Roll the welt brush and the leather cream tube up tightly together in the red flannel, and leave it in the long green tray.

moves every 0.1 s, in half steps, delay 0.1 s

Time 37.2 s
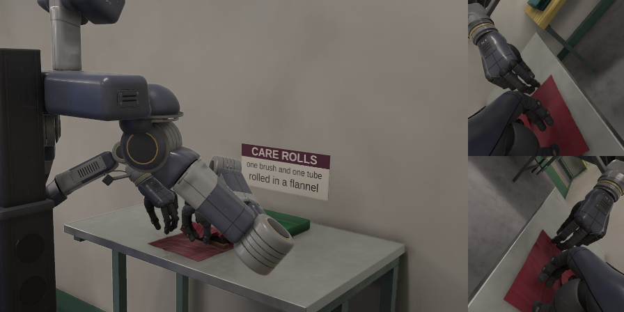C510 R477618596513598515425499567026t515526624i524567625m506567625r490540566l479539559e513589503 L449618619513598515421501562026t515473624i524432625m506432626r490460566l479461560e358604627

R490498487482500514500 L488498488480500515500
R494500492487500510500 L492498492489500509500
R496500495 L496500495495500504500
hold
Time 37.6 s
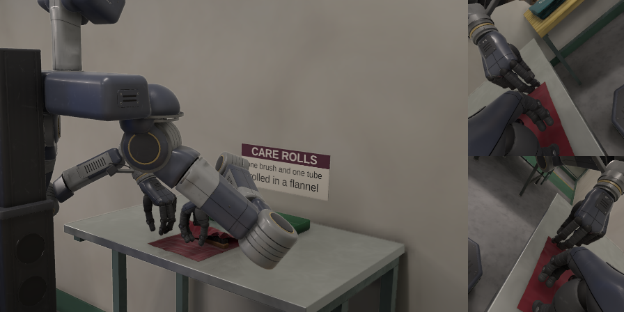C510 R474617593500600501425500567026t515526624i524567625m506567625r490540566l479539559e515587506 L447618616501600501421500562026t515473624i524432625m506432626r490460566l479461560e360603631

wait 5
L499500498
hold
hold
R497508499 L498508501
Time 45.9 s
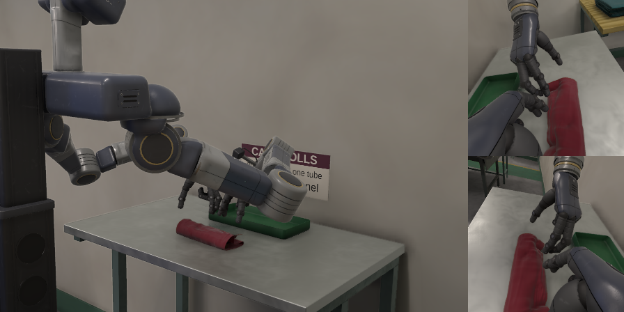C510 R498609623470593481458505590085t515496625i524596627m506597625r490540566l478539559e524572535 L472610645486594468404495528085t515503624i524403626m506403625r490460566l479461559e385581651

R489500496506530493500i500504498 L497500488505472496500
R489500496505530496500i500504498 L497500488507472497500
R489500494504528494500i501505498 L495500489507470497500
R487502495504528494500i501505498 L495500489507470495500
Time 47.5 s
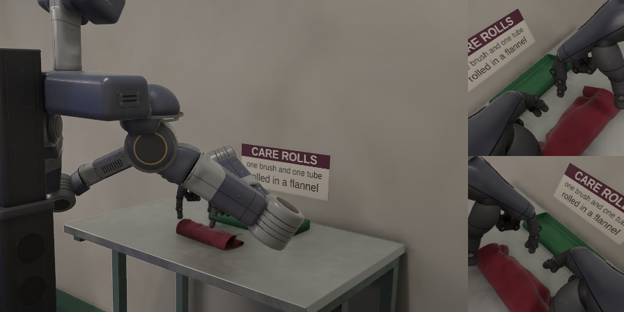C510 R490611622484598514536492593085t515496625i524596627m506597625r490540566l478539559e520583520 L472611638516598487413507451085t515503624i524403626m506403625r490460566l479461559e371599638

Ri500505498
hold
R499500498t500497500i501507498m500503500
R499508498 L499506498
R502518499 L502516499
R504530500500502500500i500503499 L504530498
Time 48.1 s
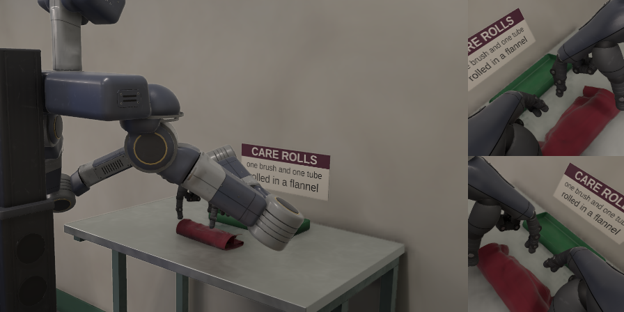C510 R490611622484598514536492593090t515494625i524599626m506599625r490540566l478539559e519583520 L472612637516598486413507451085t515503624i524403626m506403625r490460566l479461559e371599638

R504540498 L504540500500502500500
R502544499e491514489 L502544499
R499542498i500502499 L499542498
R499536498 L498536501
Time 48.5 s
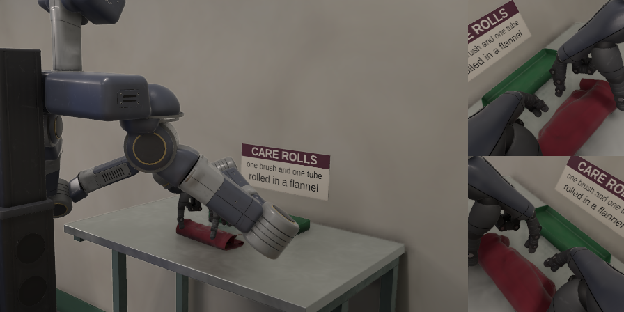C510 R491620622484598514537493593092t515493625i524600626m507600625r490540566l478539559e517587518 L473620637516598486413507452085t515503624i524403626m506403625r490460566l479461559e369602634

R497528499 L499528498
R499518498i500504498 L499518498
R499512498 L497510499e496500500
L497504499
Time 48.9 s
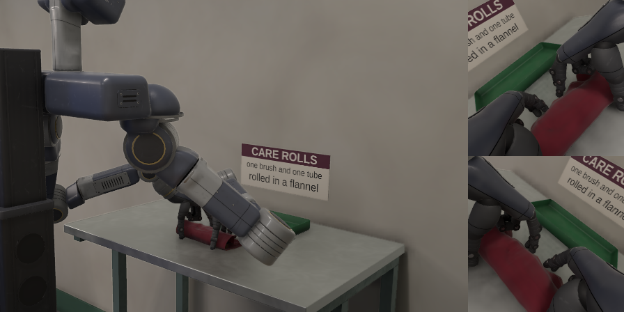C510 R491626622484598514537492593091t515493625i523598627m507600625r490540566l478539559e515590516 L473627637516598486413507452085t515503624i524403626m506403625r490460566l479461559e368605630

hold
hold
Rt500502500i500504499m500497500 Lt500496500i500502500m500503500
Rt500510500i500495499m500489500 Lt500488500i500510500m500511500
Rt500511500i500494499m500487500 Lt500487500i500511500m500512500
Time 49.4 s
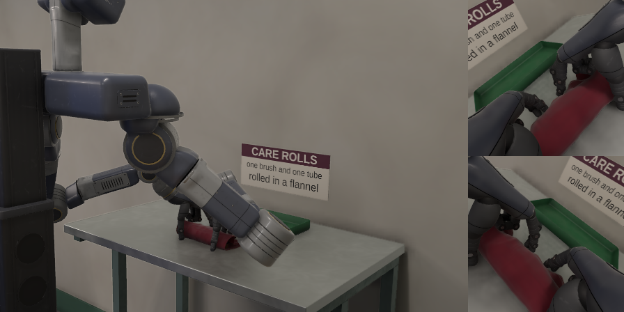C510 R491627622485598514537493593090t515494625i523598627m507600625r490540566l478539559e515590516 L473627638515598486413507451084t515503624i524404626m506404625r490460566l479461559e368605630

Rt500511500i501492499m500488500 L500500500t499487500i500510500m500512500
Rt500511500i501492499m500488500 Lt499487500i500511500m500512500
Rt500511500i500490500m500488500 Lt499488500i500511500m500512500
Rt500511500i500489500m500488500 Lt500489500i500511500m500512500
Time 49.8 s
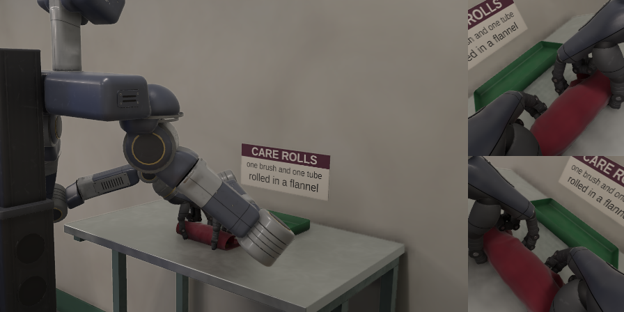C510 R491627622484598514537493593067t515505625i524590626m506585625r490540566l478539559e515590516 L473627638515598486413507452057t515489624i524417626m506418625r490460566l479461559e368604630

Rt500510500i500488500m500488500 Lt500490500i500512500m500507500
Rt500510500i500489500m500493500 Lt500491500i500506500m500505500
R500500500500500500500t500499500i500500499 Lt500495500i500507499m500504500
Rt499503500i500499500m500497499 Lt500496499r500500499
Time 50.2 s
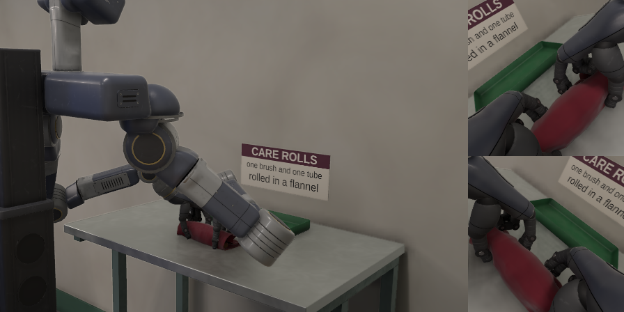C510 R491627622485598514537493593054t516510625i524582626m507574626r490540566l478539559e515590516 L473627638516598486413507451039t515482625i524426626m506430625r490460566l479461559e368604630

R497500499t500508499i499497499m500496498r500500497l501501498 Lt500491498i499509498m500505499r500500497l500500497
hold
Rr500500497l501501497 Lr500500497
Ri500496500m500495499r500500497 Lr500500497l501500498
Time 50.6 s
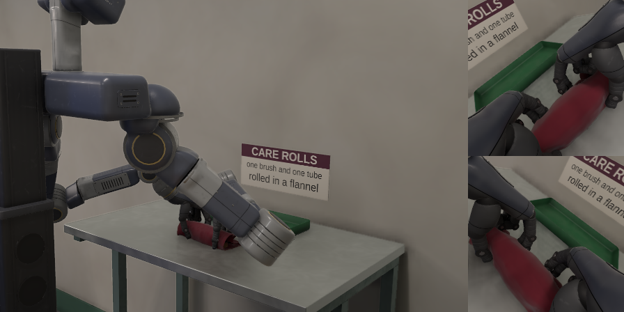C510 R491627622484598513537493593054t516509624i524582625m507574625r490540564l479540558e515590516 L473627638516598486413507451036t515482624i524427626m506434625r490460564l479461557e368605630

Rt499509500r500500497l500500498 L499498498l501499498
R499496498r500500497l500500498 L499496498r500500497l500499498
R499490498r500500497l500500498 L499492498r500500497l500500498
R499484498r500501498l500501498 L499486498l500500498
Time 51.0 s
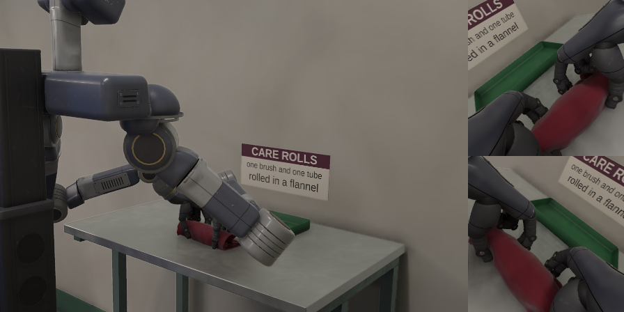C510 R491627622484598514537493593053t516509625i524582625m507574625r490540560l479540555e515590516 L473627638516598486413507451036t515482624i524427626m506435625r490460561l479460555e368605630

R497478499r500501498l500501498 L497476499r500499498l500499498
R497470499 L497470499
R497462499r500501499 L499464498
R497458499e516476512 L499458498r500499499
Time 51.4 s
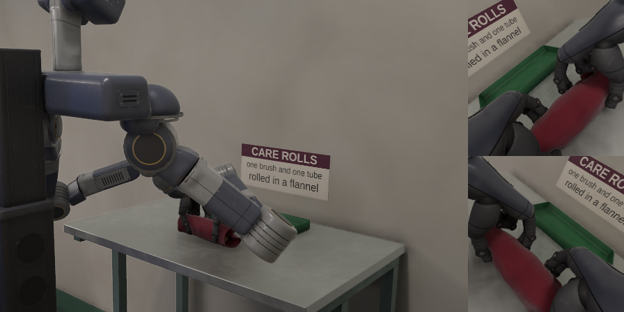C510 R491621622484598514537493593053t516509625i524582625m507574625r490541558l478541553e516588517 L473621638516598486413507451035t515482624i524427626m506435625r490459558l478459553e369603632

R500464500r499502499 L499464498
R499476498 L499476498r500499499
R497486499 L497486499
L497494499
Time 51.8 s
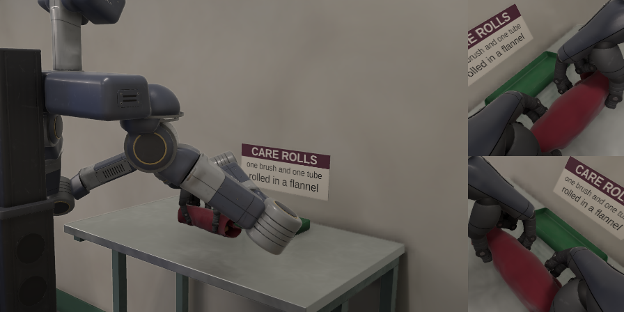C510 R491615622484598514537493593053t516509625i524582625m507574625r490543557l478541553e519585519 L473615638516598486413507451035t515482624i524427626m506435625r490458558l478459552e371600636

hold
hold
R507498506 L505498507
R514496518 L514496518
R528492534500498500500 L528492534e521476528
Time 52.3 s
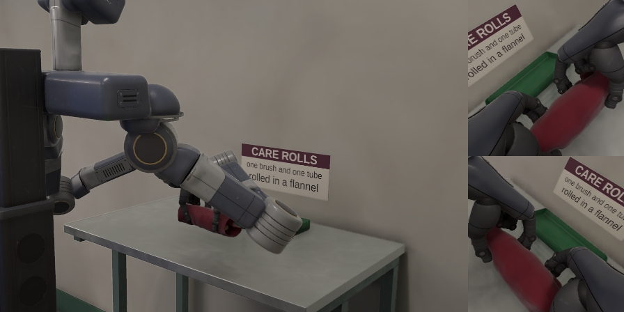C510 R492614622484598514537493593053t516509625i524582625m507574625r490543557l478541553e519584519 L474614638516598486413507451035t516481624i524427626m506435625r490458557l478459552e371600637

R540490546 L538490547e531468535
R547488558 L547488558500500500500e540464535
R555486565502498499500 L555486565502498499500e547462532
R556486567 L556488567e550460528
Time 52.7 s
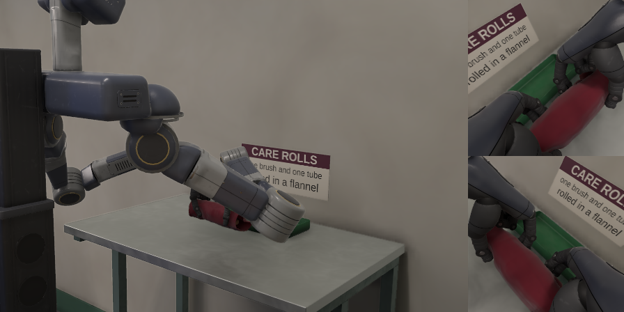C510 R500613633484598513536493593053t516509625i524582625m507574625r490543557l478541553e521580527 L482613648515598486413507451035t516481624i524427626m506435625r490458557l478459552e378594643

R556490567 L556490567e550460524
R556494567502498499500 L556494567e552460519
R555498565 L555500565
R552504562 L552504562
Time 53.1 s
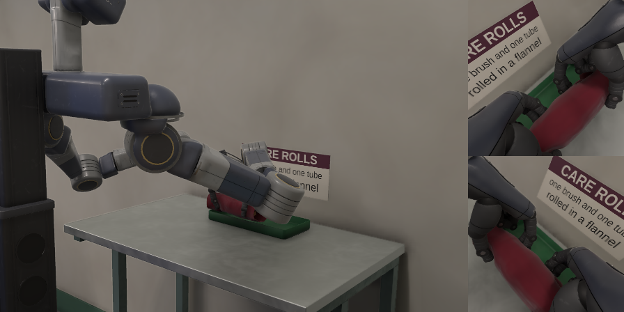C510 R513611648484598513535493593053t517510625i524582625m507573625r490543557l478541553e522573539 L495611664516598486413507451035t516481624i524427626m506435625r490458557l478459552e389584649

R547510558 L547510558
R541518548 L538520547
R531526536e482492543 L529528535
R519534522 L517534523
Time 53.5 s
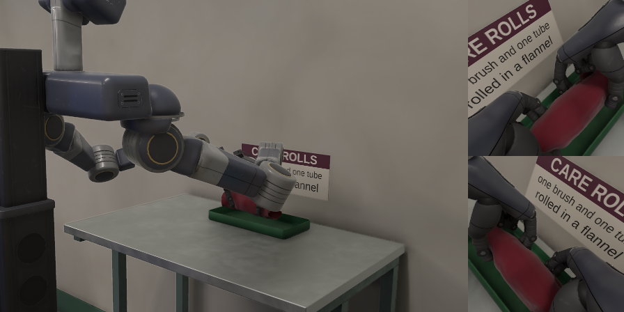C510 R524614661484598513535493593053t516510625i523581625m507573625r490543557l478541553e519570551 L506614677516598486413507450035t516481624i524427626m506435625r490458557l478459552e401578649

R509536511 L509538511
R504534505 L504536505500500500500
R503528503 L501530502
R500522500 L497524499
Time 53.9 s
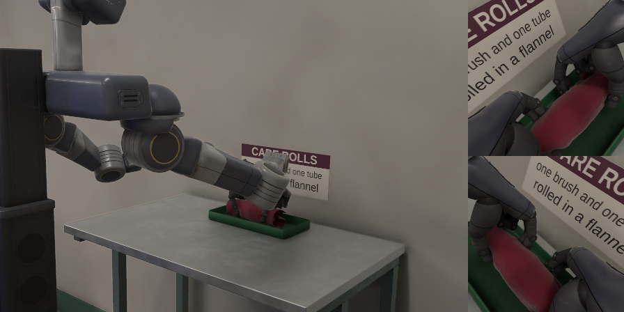C510 R528622665484598514535493593053t517510625i524581625m507573625r490543557l478541553e516572556 L510621681516598486414507450035t516481624i524427626m506435625r490458557l478459552e406578647

R497516499 L497516499
R499508498 L497508499
R498504496 L497504497
L497502497
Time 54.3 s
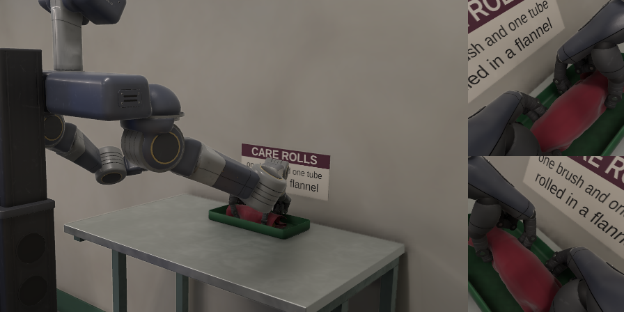C510 R528626666484598514535492593053t517510625i524581625m507573625r490543557l478541553e514573557 L510626681516598486414507450035t516481624i524427626m506435625r490458557l478459552e406579646

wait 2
L497500499500500500500
R499500498500500500500t499504500i500499500m500501500r500500502l500500501 Lt499498500i500501500m500494501r500500502l501501501
Rt499498500i500505500m500511500r500500504 Lt499508500i500490500m500483501r500503503l501502503
Rt498493500i500509500m500517500r500499504l501498506 Lt499516500i500483500m500477501r500500505l500502506
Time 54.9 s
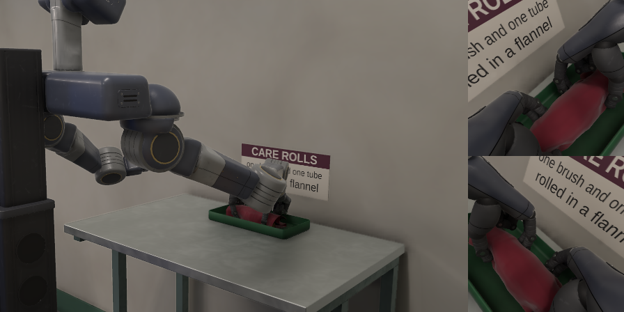C510 R528626666484598514535493593053t517510625i524582625m507574625r490543558l478541553e514574557 L510626681516598486414507450036t516481624i524427626m506434625r490458558l479459553e406579646

Rt498492500i500509500m500516500r500499503l501498505 Lt499518500i500482499m500480500r500501504
Rt498491500m500509500r500500502 Lt499516499i500490499l500500504
Rt498493499i500502500r500500502l500500502 L498500496t499512499r500500502
Rt499494499r500500502 Lt499508499r500500502
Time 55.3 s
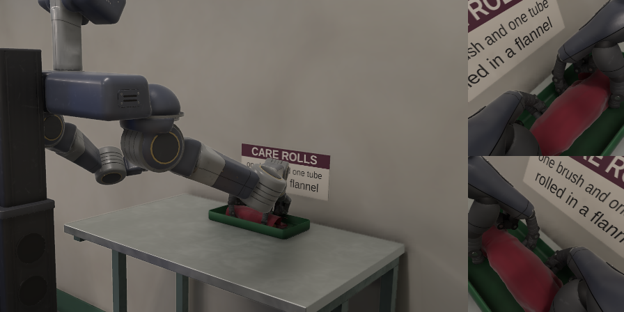C510 R528626666484598514535493593072t516504625i524591625m507591626r490542562l479539558e514573557 L510626681516598486414507450071t516496624i524409625m506410626r490460563l478461558e406579646

Rt499496499r500500502
R497498499 Lt499502500r500500502
Rt499499500r500499501 L499498498t499500500
L500498500t500498500
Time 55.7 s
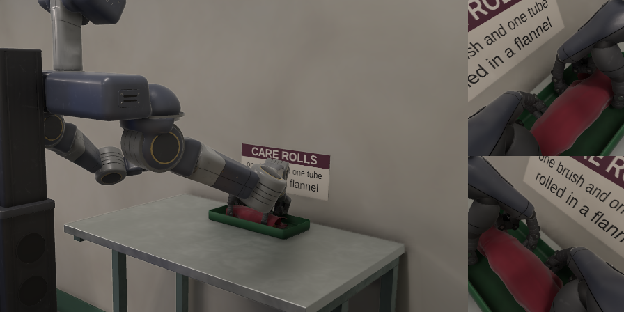C510 R528626666484598513535493593077t515499624i524591625m507591626r490542564l478539559e514573557 L510626681516598486414507450079t515503624i524409625m506409626r491460565l479461559e406579646

R500496500t500501500r500499501 Lt500497500
Rt500502500 Lt500496501
Rt501505501i500499500m499498500 L499496498t500496501
R499496498t501509501i500496500m499496500r500500498l501500498 L500496500t500496501
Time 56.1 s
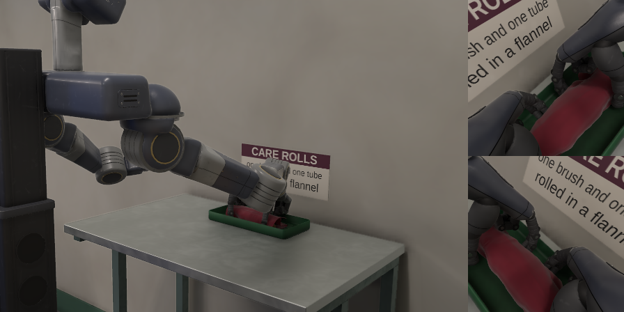C510 R528626666484598514535493593076t514500624i524591625m507591626r490541565l478539559e514573557 L510626681516598486414507450077t515501624i524409625m506409626r491460566l479461559e407579645

R500494500r500500497 L500494500
R500488500t500504500l501500497 L499488498t500498500
R497480499i500498500m500498500r500500497 L499480498
R498468496l500501498 L496466500
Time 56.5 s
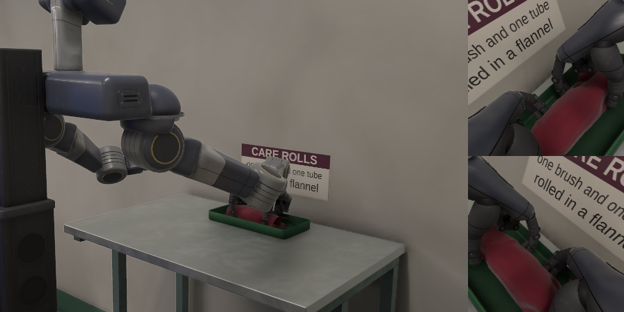C510 R529624666484598514535493593065t515508625i524588625m506588626r490541563l479539557e514573557 L510624682516598486414507450073t515498625i524409625m506409626r491460566l479461559e407579646

R500456491r500500499l500501499 L493454499e492482512
R503446481t500495500i500504500m500504500r500500502l500499503 L482446499e484482518
R505440472m500505500 L470442500e475488518
R506446449i500504500e529484457 L446448497e455500518
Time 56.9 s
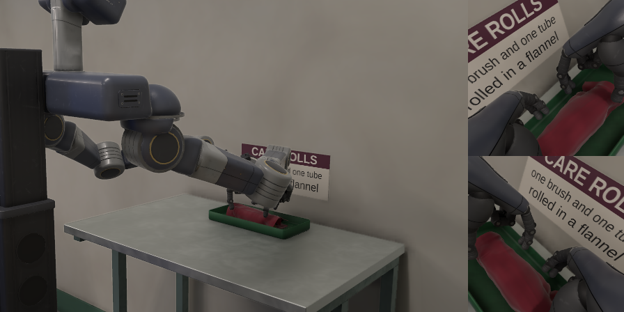C510 R529614664484598514535492593068t515506625i524589626m506588626r490540562l479539557e517570555 L508614682516598487414507450073t515497625i524409625m506409626r491460566l479461559e404576649

R507456427r500500502e532492433 L426456496e436512517
R508464409r500500502l500501501 L410464494e424520512
R508470400r500500502 L400470492e420522507
R509474402 L402474491
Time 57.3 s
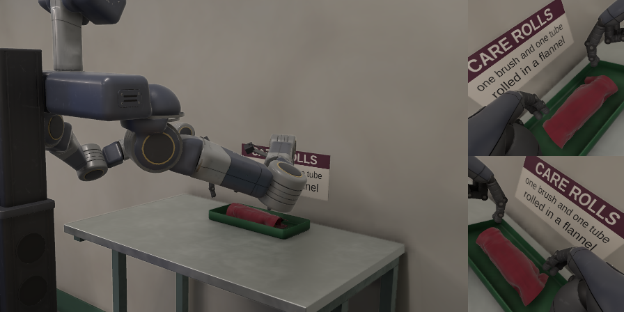C510 R532605647485598514535492593073t515503625i524591626m506591626r490540565l479539559e524568540 L491605681516598487414508450073t515497625i524409625m506409626r491460566l479461559e390578652

R509476411 L411476491
R507482431 L432482495
R503488457 L455490498
R500494480 L478494499
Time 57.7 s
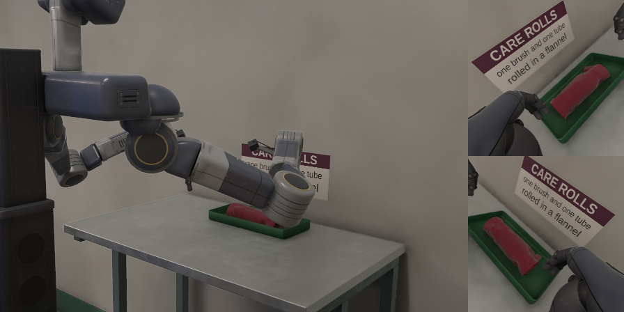C510 R533600630485598514535492593073t515503625i524591626m506591626r490540566l478539559e526571523 L474600680516598487414508450073t515497625i524409625m506409626r491460566l479461559e375583651

R499498494
hold
hold
hold
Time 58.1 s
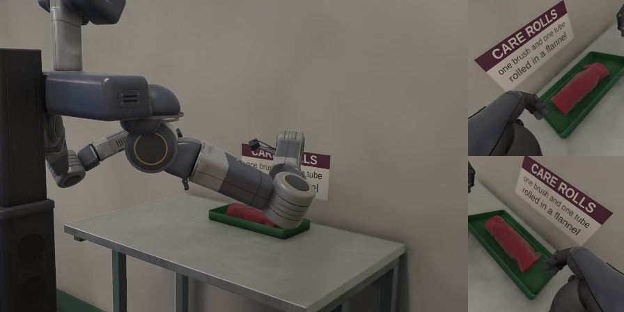C510 R533600628484598514535493593073t515503625i524591626m506591626r490540566l478539559e526571521 L472600680516598486414507450073t515497625i524409625m506409626r491460566l479461559e373583651

hold
hold
hold
hold
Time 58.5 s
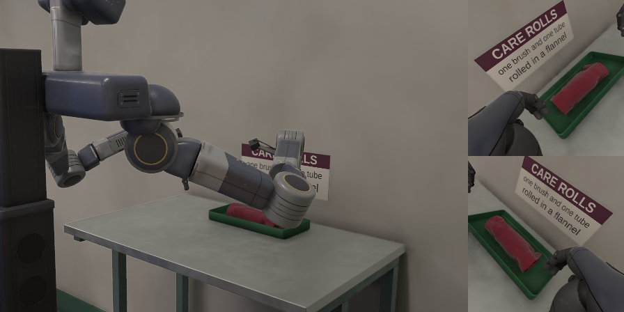C510 R533600628484598514535493593073t515503625i524591626m506591626r490540566l478539559e526571521 L472600680516598486414507450073t515497625i524409625m506409626r491460566l479461559e373583651

hold
hold
hold
hold
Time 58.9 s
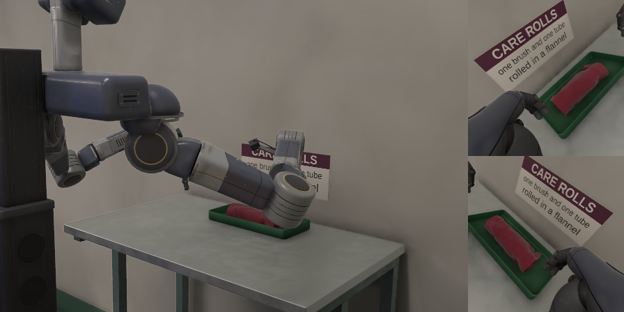C510 R533600628484598514535493593073t515503625i524591626m506591626r490540566l478539559e526571521 L472600680516598486414507450073t515497625i524409625m506409626r491460566l479461559e373583651

done
